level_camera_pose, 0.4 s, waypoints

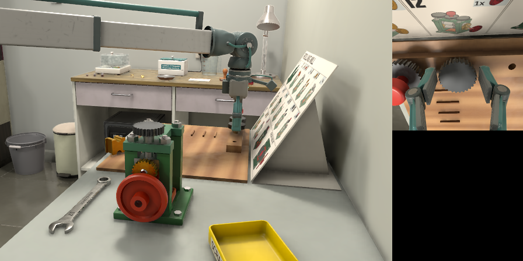R 127 280 1042, 0 100 0, -14 0 -99, 60. Base. Camera 336, 1 28 96, 100 -3 0
R532570510500600500486500401060 B500500500

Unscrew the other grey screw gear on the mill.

R531556508
